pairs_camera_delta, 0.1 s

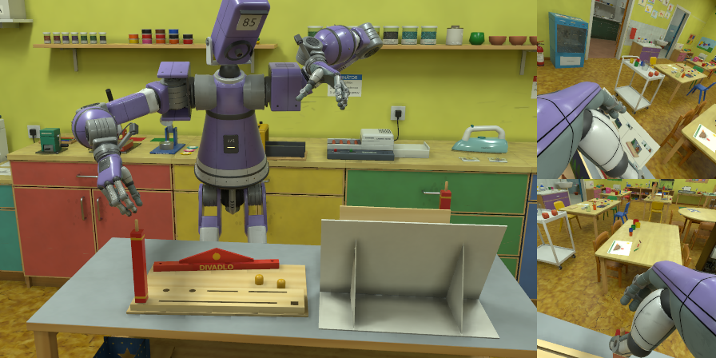R -328 64 1353, 50 85 18, -9 26 -96, 45, tips 15 17 124, 23 77 125, 6 77 126, -10 40 66. L 138 -217 1502, -36 81 -47, -88 -12 46, 96, tips 15 12 123, 21 -106 124, 4 -106 125, -13 -107 122. Base. Camera 704, 0 -96 -27

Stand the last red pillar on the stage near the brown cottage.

R: position x=+1 y=+12 z=+0 rotation rx=+0.3 ry=-2.7 rz=-0.4 grip=+1 thumb thumb_x=+0 thumb_y=+0 thumb_z=+0 index index_x=+0 index_y=+0 index_z=+0 middle middle_x=+0 middle_y=+0 middle_z=+0 ring ring_x=+0 ring_y=+0 ring_z=+0 | L: position x=+0 y=+0 z=+0 | base forward=+0 left=+0 turn_left=+0.0
